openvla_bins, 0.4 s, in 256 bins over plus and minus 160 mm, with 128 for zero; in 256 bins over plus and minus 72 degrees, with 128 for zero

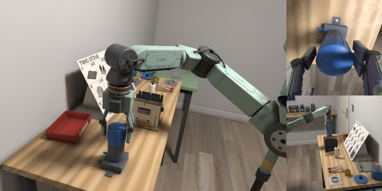R -85 121 646, -10 91 41, 98 15 -9, 72. Camera 514, 10 -90 -41

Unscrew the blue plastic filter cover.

127 129 129 126 146 136 97
